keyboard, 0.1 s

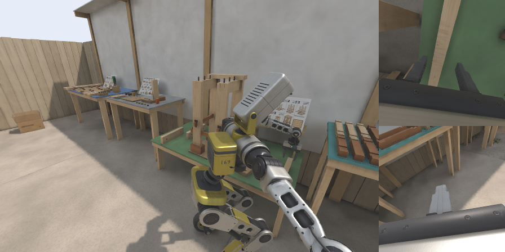R 688 464 28, 90 37 21, 24 -2 -97, 0. L 737 684 1003, 0 100 1, -77 0 63, 59. Base. Camera 870, -1 38 92, 100 1 0

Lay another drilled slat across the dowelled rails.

L> f7
